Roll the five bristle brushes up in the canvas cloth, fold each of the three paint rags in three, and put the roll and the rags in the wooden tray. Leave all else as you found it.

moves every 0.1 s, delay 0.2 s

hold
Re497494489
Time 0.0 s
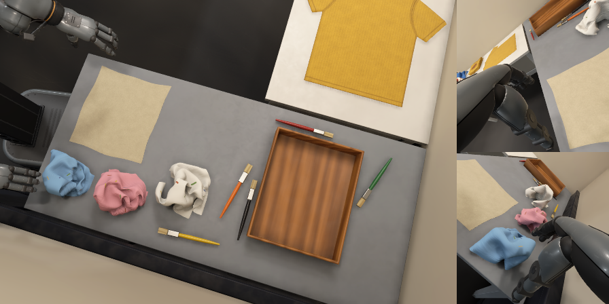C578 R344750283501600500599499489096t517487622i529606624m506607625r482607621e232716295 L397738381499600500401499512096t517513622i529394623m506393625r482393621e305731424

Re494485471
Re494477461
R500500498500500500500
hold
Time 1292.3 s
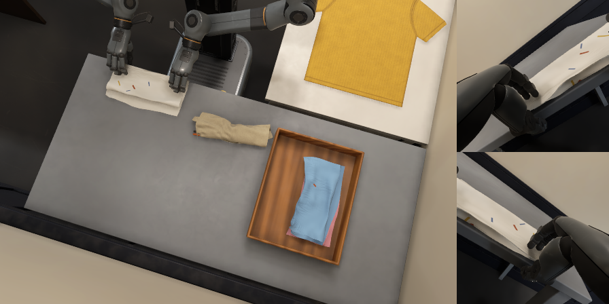C578 R408788390495591459472459413038t517522624i526572625m506582625r485572621e352695441 L455789376482591463527541587046t517487624i526429625m506421625r485428621e555726410

R502502505493499502500t500504500i499491499r500494500 L501502505492500502500r501506500
R502503505492500502500t500504500i500497500r501494500 L501502505492500502500i499507500r501506500
R502503505492500503500t500504500i500499499r501494500 L502502505493501503500i499506500r501506499
R502502504493500503500t500504500r501494499 L502502505493501503500r501507499
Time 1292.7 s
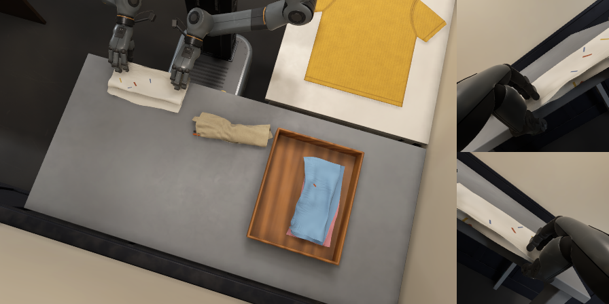C578 R408788392492586450474450417031t517526624i525566625m506582625r486566621e354699442 L455789377479586454526550583043t517487624i525436625m506421625r486434621e554726410

R502501504493500502500t500504500r501493499 L501501504493500502500t500491500i500506498m500503500r500500499
R501500503494500501500t500505500r500498499e504508508 L501500504495500502500t500495500i500504499r500503500
R502499503496500501500t500505500 L501499504496500501500t500493500i500503499m500505500r500505500
R501498503t500505500i500501500 L501498503t500494500m500505500
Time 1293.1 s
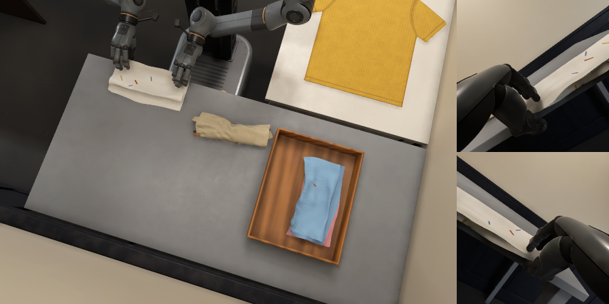C578 R409788394488580441476440424026t517531624i525565624m506582625r486562622e357704443 L456789379476580445524560576039t517486624i525440626m506421625r486439621e553727411

R501497502498500500500t500505500 L500498503499500501500t500494500m500505500r501506500
R501497501t500505500 L500498502499500501500t500494500m500505500r501506500
R501498501t500505500 L501498501t500494500m500505500r501506500
Rt500505500 Lt500494500m500505500r501507499
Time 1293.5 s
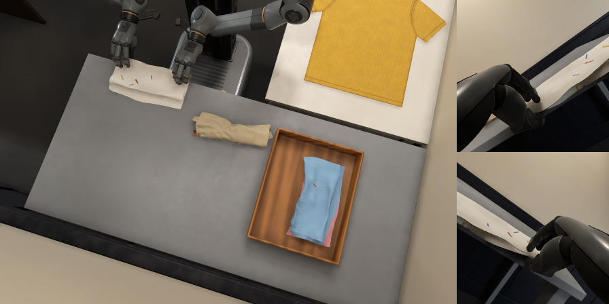C578 R409788395488577438477437426021t517536624i525565624m506582625r486561621e357705446 L456788380475577442523563574028t517478624i524442625m506427625r487443621e553727412

Rt499505500i500501500 Lt500494500m500505500
Rt500504500r499506500 Lt500494500m500505500
Rt501510496i500494499m500496499 Lt500494500m500505500
Rt502519491i499488497m500492499r500504500 Lt500494500m500505500
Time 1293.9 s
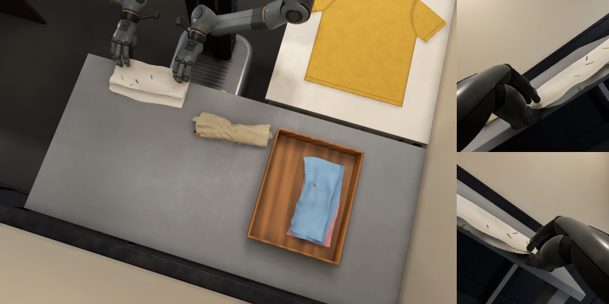C578 R409787395488577437477436427015t517542624i525566624m506582625r486561621e357705446 L456787380474577441523564573016t517471624i524442625m506434625r487450622e553727412

Rt503523488i499485496m500491499r500498499 Lt500494500m500505500
Rm500494499 Lt500494500m500505500
Lt500494500m500506500
Ri499484495m500498499r500498500 Lt500494500m500506500
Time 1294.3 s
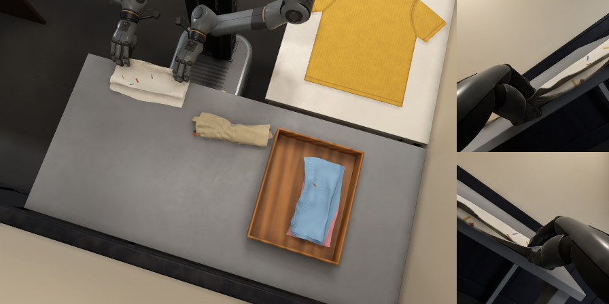C578 R409787395488577437477436427002t516551621i525565624m506575624r486566621e357705446 L456787380474577441523564573006t517464624i524442625m506440625r487450622e553727412

Lt500499499m500506499
Lm500507499
Lm500507499
L500501500t501491498i500503499m500503498r500499499
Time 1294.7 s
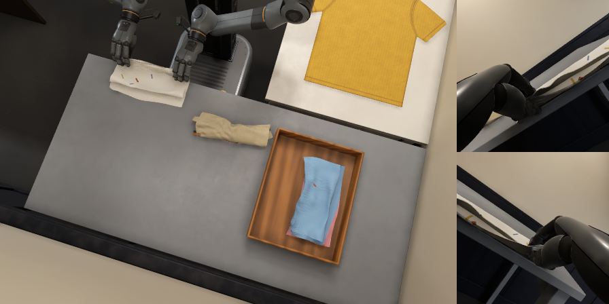C578 R409787395488577437477436427000t516552620i525565625m506573623r486563620e357705446 L456787381474577441523564573002t517462625i525442625m506445626r487451622e553727412

Rr500501500 Lt501487497i500504499
L500501500500500500500t501486496i500505498m500503497
Lt501490497i500503499m500504498
Rr500499500
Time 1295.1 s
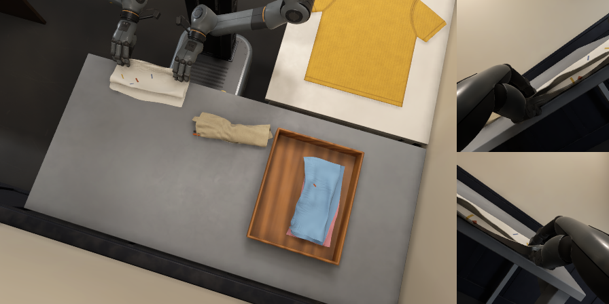C578 R409787395488577437477436427000t516552620i525565625m506573623r486563620e357705446 L456787381474577441523564573001t517462624i524443624m506446626r487450621e553727412

Lt501490497i500504499
Lt501489497m500505498
R500500500 Lt501488496i500505498
R500499500r500501500 L500499499t502487496i500506498m500506498
R500497500 L500497499501500500500t502486495m500506497r500501500
R500496500501500500500 L500496499t502485495i499507498
R500496500r500499500 L500496500501500500500t502484494i499508497m500507497
R500496500501500500500 L499496500t502483494
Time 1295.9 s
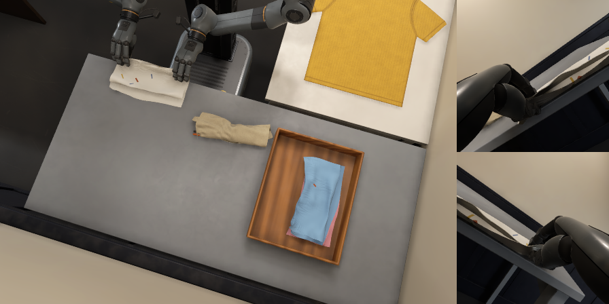C578 R409786395488577437477436427000t516552620i525565625m506573623r486564620e357705446 L456787380474577441523564574000t517460624i524442625m506445626r487450621e553727412

R500495500501500500500 L499495499501500499500t502482493i499509497
R500495500501500500500r500501500 L499494498t502481493i499509497
R499494498502500499500 L499492497502500500500t503480492i499510496m500508496
R499491496503500499500 L499490496503500499500t503479491
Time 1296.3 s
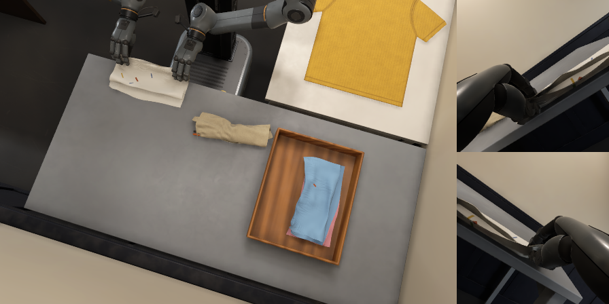C578 R409784395488578439477438425000t516552620i525565625m506573623r486563620e356703446 L456784380475578443524562575000t516460624i524443625m506445626r487450621e554726412

R498487494504500499500r500499500 L499487494504500498500t503478491i499511496m500509496
R498484492505500498500 L497484492505500499500t503477491
R497482491505500498500 L497482491505500499500t503476490i499512496
R497482491505500498500r500501500 L497482491505500498500t503475489i499513495m500510495
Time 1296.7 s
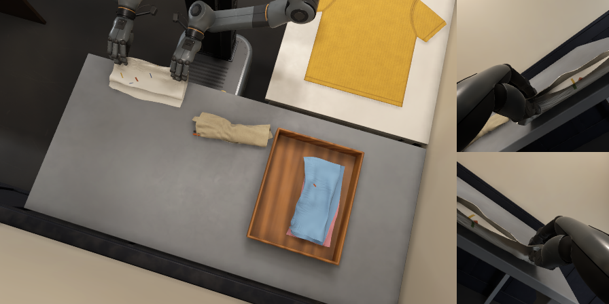C578 R409780393489581443476442422000t516552620i525565625m506573623r486563620e353699446 L455780378476581447525558578000t516460624i524443624m506445626r487450621e556725411

R497482490506500498500 L496481490506500498500t504474488e503496492
R496481489506500499500 L496481489506500498500t504473488i499514494
R496479488505500498500r500499500 L496480487505500498500t504472487
R496478487505501498500 L496478486505499498500
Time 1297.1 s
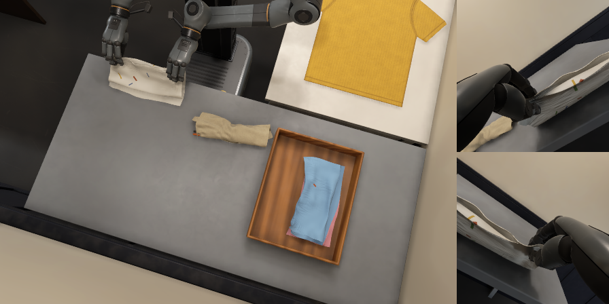C578 R408772389492586450474450417000t516552620i525565625m506573623r486564620e349690446 L454772374478586454526550582000t516460624i524443625m506445625r487450621e558723409

R495478486506500498500e494476499 L496477486506499498500
R495478486506500498500 L495477486506500498500
R496480488505500499500r500501500 L496480488504500498500
R497485491503500499500 L497485491503500499500
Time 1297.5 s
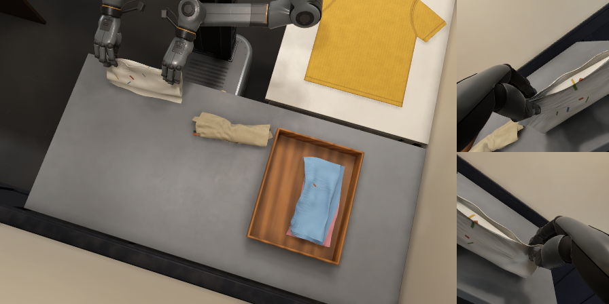C578 R406764385494590457473457414000t516552620i525565625m506573623r486563620e345680447 L452764369481590461527543586000t516460624i524443624m506444626r487450621e558722406

R498491495 L498491495502500500500
Rr500499500 L499496498501500500500
R500499500
hold
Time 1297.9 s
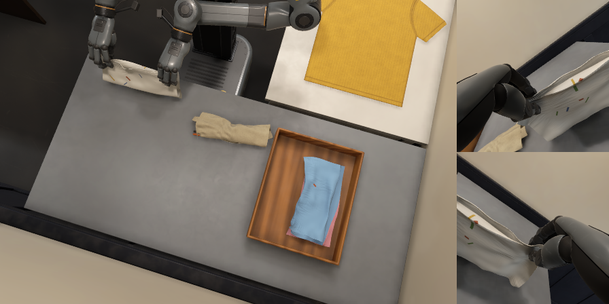C578 R405757381496592462472462412000t516552620i525565625m506573623r486564620e344673448 L451757365482592466528538588000t516460624i524443624m506444626r487450621e557722403

R500500500501500500500r500501500
hold
hold
Rr500499500
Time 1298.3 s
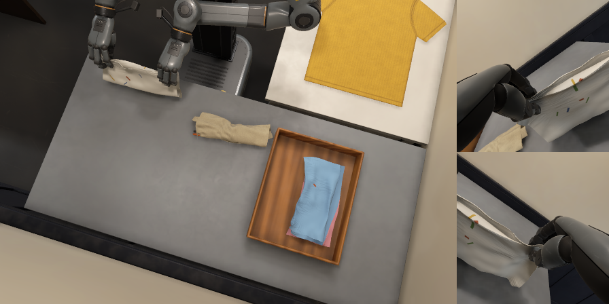C578 R405757381496593463472463411000t516552620i525565625m506573623r486563620e344673448 L451757365482592466528537588000t516460624i524443624m506444626r487450621e557722403

hold
hold
Rr500501500
hold
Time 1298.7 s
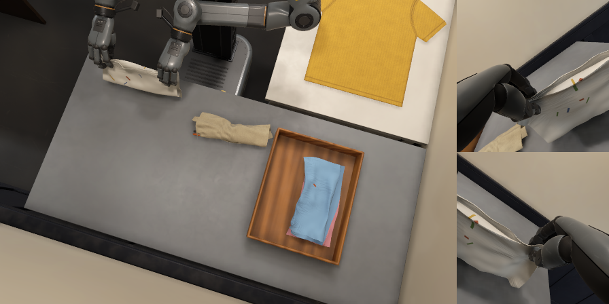C578 R405757381496593463472463411000t516552620i525565625m506573623r486563620e344673448 L451757365482592466528538588000t516460624i524443624m506444626r487450621e557722403

hold
Rr500499500
hold
R500498498 L500498499
R500494494r500501500 L500495495501499500500e499498494
R499489487501499500500 L500489490
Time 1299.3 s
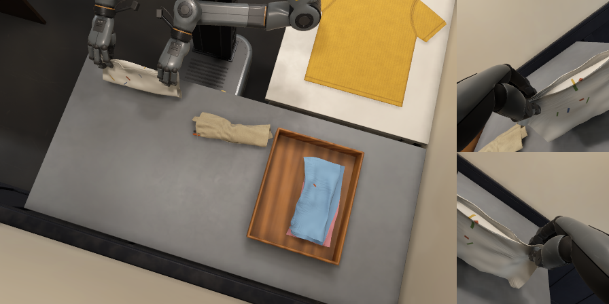C578 R405757381496593463472463411000t516552620i525565625m506573623r486563620e344673448 L451757365482592466528538588000t516460624i524443624m506444626r487450621e557722403

R497483479501497500500 L499482484501498500500
R496478474501497499500r500499500 L498478479501497499500
R496476472501497499500e499480495 L498476477501496499500
R497477470501495500500 L499476477501495499500
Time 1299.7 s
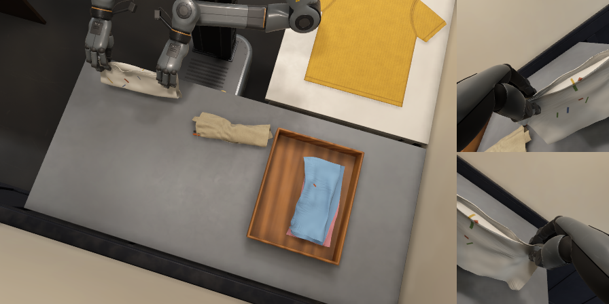C578 R404752375496593463474464410000t515552620i525565625m506573623r486564620e343670447 L451752360483593467526536589000t516460624i524443624m506444626r487450621e556721400

R498479467501494500500r500501500 L501479477501494500500e489498488
R499483466501493500500 L502483478501493500500e490497490
R500487466500492500500 L503487479500492500500e489499492
R501490470500493500500r500499500 L503491483499492500500
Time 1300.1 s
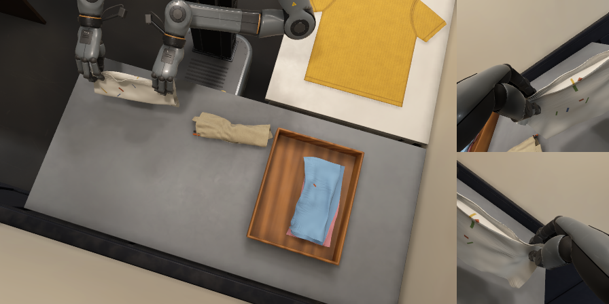C578 R403743362500594465480466408000t515552620i525565625m506573623r486563620e343662445 L451742350486594468520534592000t516460624i524443624m506444626r487450621e552721395

R501493479500495500500 L503494488499494500500
R500495488499497500500 L502496494500497500500
Rr500501500 L501497498
hold
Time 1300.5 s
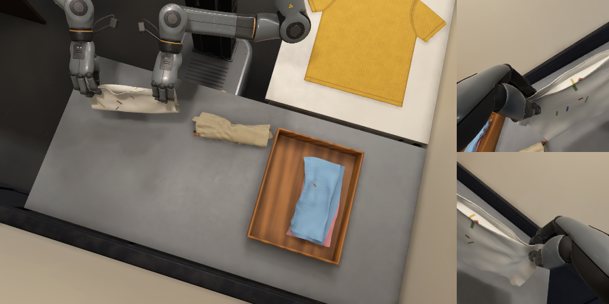C578 R404739350503594466490467406000t515553620i525565625m506573623r486563620e344659440 L452738343490594467510534593000t516460624i524443624m506444626r487450621e548722393

R500500501500500500500
Rr500499500
hold
B503500500
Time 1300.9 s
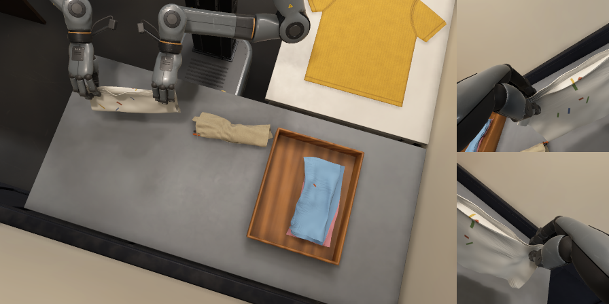C578 R404738348503594465491466406000t515552620i525565625m506573623r486564620e344659440 L452738342490594467509534594000t516460624i524443624m506444626r487450621e547722392

Rr500501500 B513500500
R500501499 B528500500
B542500500
Rr500499500 B551500501
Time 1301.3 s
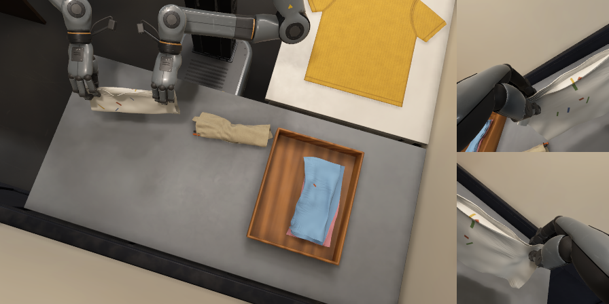C578 R404737348503594465491466407000t515552620i525565625m506573623r486563620e343659438 L452737342490594466509534593000t516460624i524443624m506444626r487450621e547722390

B555500501
B555500501
Rr500501500 B549500500
B539500500
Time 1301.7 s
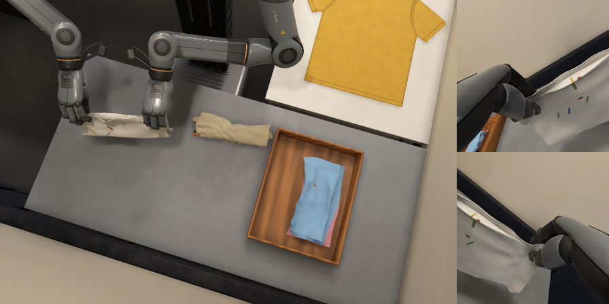C578 R397738325504594466491466406000t515552620i525565625m506573623r486563620e338659417 L446738319490594467509534594000t516460624i524443624m506444626r487450621e541722370

B526500500
Rr500499500 B511500501
B502500505
B500500513
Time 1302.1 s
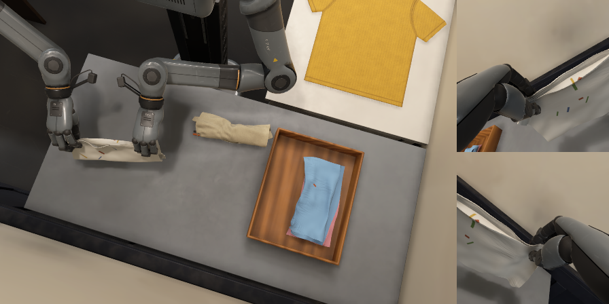C578 R393739308504594466491466406000t515552620i525565625m506573623r486564620e333659400 L441738302490594467509534594000t516460624i524443624m506444626r487450621e536721353

Rr500501500 B502500523
L501501498 B504500533
R501502496 B506500541
Rr500499500 B507500549
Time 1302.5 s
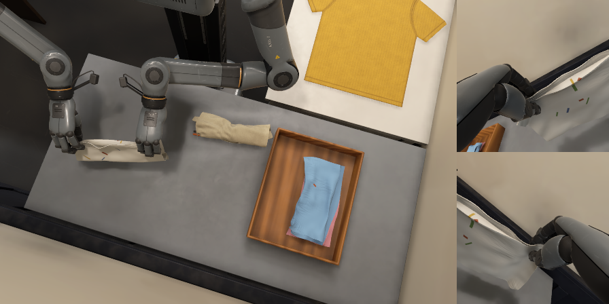C578 R397737307505594465495465406000t515552620i525565625m506573623r486563620e333659395 L445737302491594466506535594000t516460624i524443624m506444626r487450621e538722355

B507500555
L502499502500499500500 B508501561
R501499501r500501500 B509501567
B509501572
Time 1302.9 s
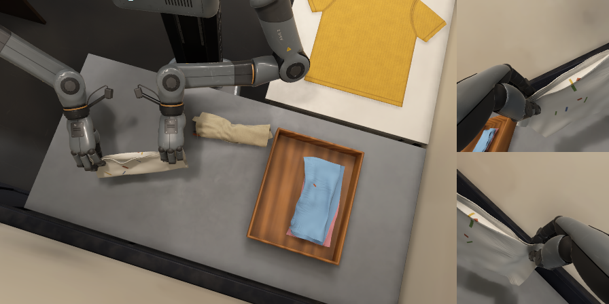C578 R413738294510594467508466406000t515553620i525565625m506573623r486563620e338659374 L462738297496594466492534594000t516460624i524443624m506444626r487450621e547721364

B510501576
R501500499r500499500 B511501579
B511501581
R501499501 B510501582
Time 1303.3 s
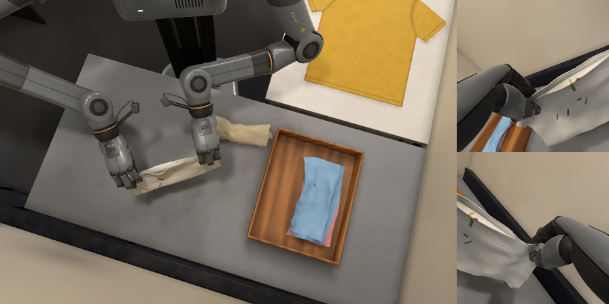C578 R437738284516594469525466409000t515553620i525565625m506573623r486564620e350659344 L484738296503594466474534590000t516460624i524443624m506444626r487450621e556722379

Rr500501500 B510501581
B510501578
B510501576
Rr500499500 B510501573
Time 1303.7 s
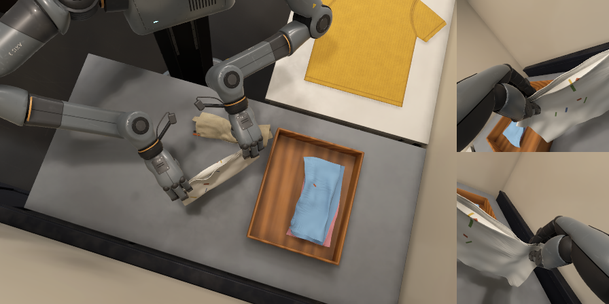C578 R475738277524594474549466420000t515553620i525565625m506573623r486563620e372659314 L517738301512594468450534580000t516460624i524443624m506445626r487450621e563722399

B509501569
B508501562
Rr500501500 B507501555
R498499500 B507501548
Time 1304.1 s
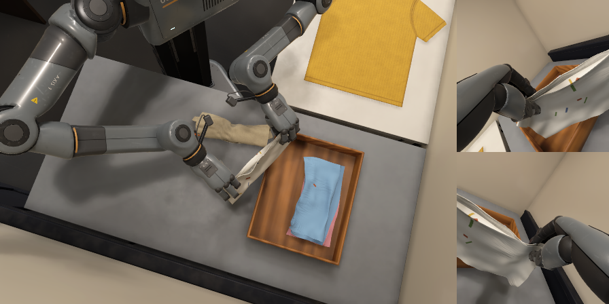C578 R503738279528594480564466431000t515553620i525565625m506573623r486564620e398659292 L540738311518594471435534568000t516460624i524443624m506445626r487450621e564722417

B506501541
Rr500499500 L499500499 B504501533
B503501524
R498500500 B502501515
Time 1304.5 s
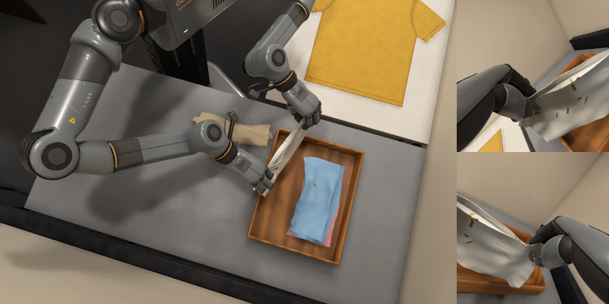C578 R527738285531594485575466444000t515553620i525565625m506573623r486564620e418659281 L557738323523594474424534556000t516460624i524443624m506445626r487450621e563722430

Rr500501500 L499499500 B501500507
hold
hold
Rr500499500
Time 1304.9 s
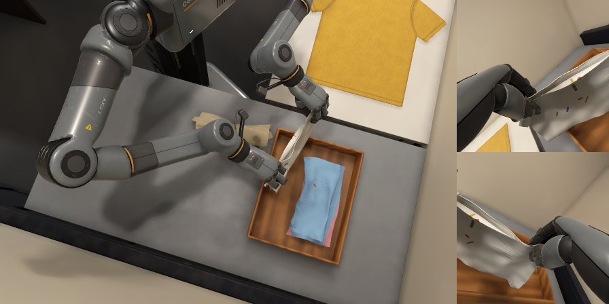C578 R534738287532594487578466448000t515553620i525565625m506573623r486563620e424659278 L562738327525594476422534552000t516460624i524443624m506445626r487450621e562722434

hold
hold
Rr500501500
hold
